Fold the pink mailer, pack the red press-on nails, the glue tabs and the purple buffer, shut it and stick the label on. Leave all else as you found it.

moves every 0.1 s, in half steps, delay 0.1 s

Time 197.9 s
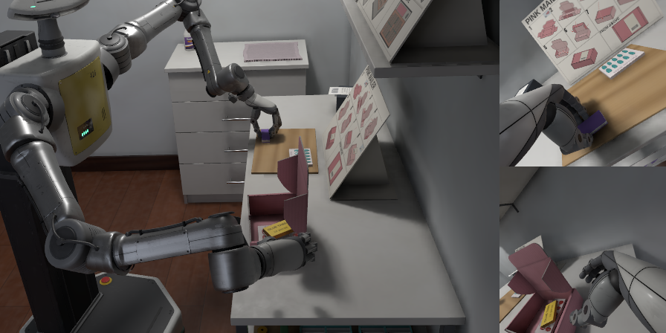C528 R506679497499547588600500501064t512511634i525591635m506591635r489591632e399665482 L504704688500600500400500505023t515472634i525432635m506433635r489434632e436602749

Lt501482495
Lt501483495
L499482501t501483495r500504499
L499452501t501483495e479490511
L499420499t501482495
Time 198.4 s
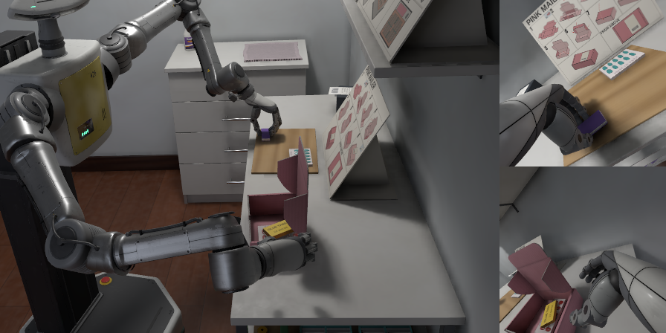C528 R507679497499547588600500501064t512511634i525591635m506591635r489591632e399665482 L504702689500600500400500505023t515472634i525432635m506433635r489435632e435601749

L494400497t501482496
L492402476500508500500t501483496
L486422444500522500500t501483496r500504498
L483450414501532501500t501483495
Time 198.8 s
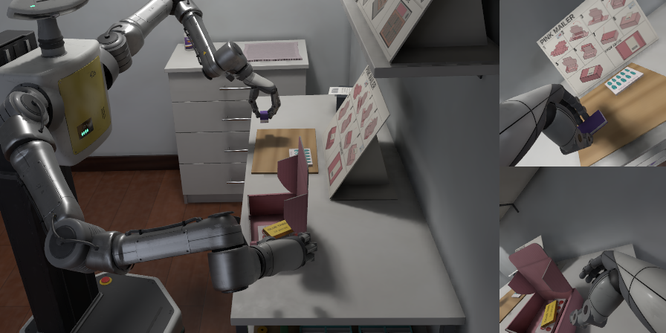C528 R506679497499547588600500501064t512511634i525591635m506591635r489591632e399665482 L503684685501600499400501509023t515472634i525432635m506432636r489435632e427596752

L480476398501534501500t501482495
L478492391500534500500t501483495r499500500e563496460
L475498391500534500500t501483496m500505498e569492452
L475496391500532500500t501483496i498510497e570494447
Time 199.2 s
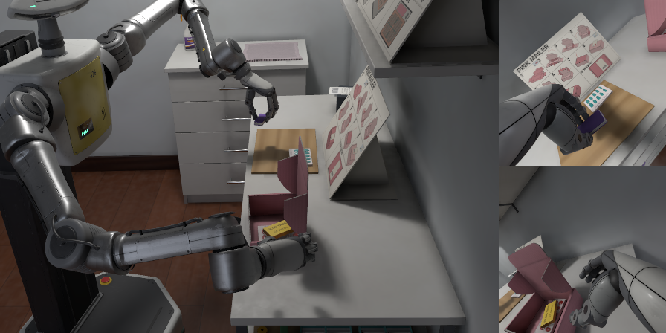C528 R507679497499547588600500501064t512511634i525591635m506591635r489591632e399665482 L500679664500600500405500533023t515471634i525432635m506432636r488437631e435595747

L475494391499532499500t500483496r501500500e568496443
L477496389497534500500t500483495
L477496389499534501500t500483495
L475496391499534501500t500483495
